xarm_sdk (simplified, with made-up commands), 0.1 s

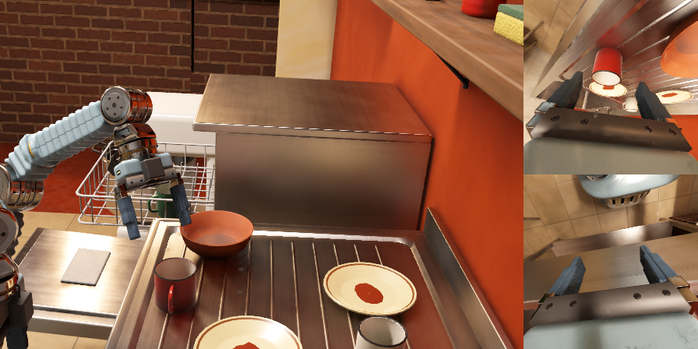R 313 -139 942, 0 0 -100, 0 100 0, 94. L 485 148 1017, 33 -45 -83, 80 60 0, 90. Camera 646 -794 1529, 1 92 -39, 100 1 5
right.set_servo_cartesian([313.1, -138.8, 941.9, -179.9, -0.1, 180.0])
right.set_gripper_position(850)
left.set_servo_cartesian([484.5, 148.0, 1016.8, -179.7, 33.7, 126.8])
left.set_gripper_position(813)

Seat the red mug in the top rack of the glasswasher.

right.set_servo_cartesian([313.0, -138.9, 941.9, -180.0, -0.1, 180.0])
left.set_servo_cartesian([493.8, 125.2, 1002.5, -179.9, 34.1, 126.4])
